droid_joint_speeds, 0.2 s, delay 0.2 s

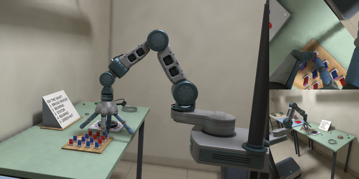R joints 9 -19 23 114 0 43 -82, 577 37 40, 0 0 -100, -3 100 0, 3, tips 0 -10 158, 124 0 138, 0 12 159, -124 0 138. Torso joints 569. Base. Camera 186 1176 456, 22 -96 -16, -97 -23 5

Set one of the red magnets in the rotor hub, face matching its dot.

[0.00, 0.00, -0.06, -0.01, 0.00, 0.07, 0.00, 1.00, 0.000, 0.010, -0.003, -0.020, 0.000, 0.017, 0.000, -0.007, 0.001, 0.019, 0.000, 0.007, 0.000, 0.000, 0.000, 0.00]
